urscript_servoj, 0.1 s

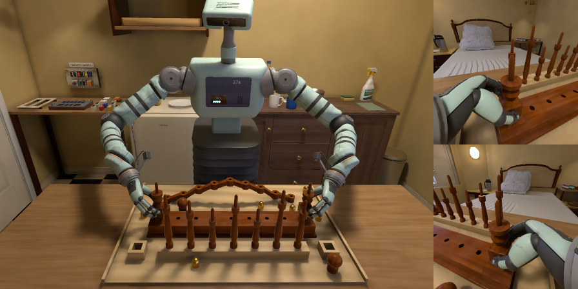R joints 27 57 -27 96 91 -42 43, 536 -234 89, 1 70 -72, 100 -1 0, 31, tips 12 16 104, 20 59 105, 5 59 105. L joints 28 56 -27 95 93 -42 41, 537 228 89, -1 -71 -70, -100 1 0, 31, tips 13 -16 104, 20 -60 106, 6 -60 105. Torso joints 248. Base. Camera 1186 -63 611, -91 1 -42, 1 100 1
servoj([0.4759, 0.9917, -0.4788, 1.6679, 1.5913, -0.7290, 0.7475]) # right
rq_move(158) # right
set_thumb([0.012, 0.016, 0.104]) # right
set_index([0.020, 0.059, 0.105]) # right
set_middle([0.005, 0.059, 0.105]) # right
servoj([0.4830, 0.9764, -0.4789, 1.6540, 1.6269, -0.7365, 0.7197]) # left
rq_move(158) # left
set_thumb([0.013, -0.016, 0.104]) # left
set_index([0.020, -0.060, 0.106]) # left
set_middle([0.006, -0.060, 0.105]) # left
set_torso([0.248])
set_base([0.000, 0.000, 0.0000])

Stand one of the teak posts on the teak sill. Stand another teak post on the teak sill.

servoj([0.4775, 0.9899, -0.4785, 1.6604, 1.5984, -0.7298, 0.7380]) # right
rq_move(206) # right
set_thumb([0.014, 0.037, 0.100]) # right
set_index([0.019, 0.049, 0.102]) # right
set_middle([0.005, 0.050, 0.102]) # right
rq_move(204) # left
set_thumb([0.014, -0.037, 0.099]) # left
set_index([0.019, -0.049, 0.103]) # left
set_middle([0.005, -0.051, 0.102]) # left
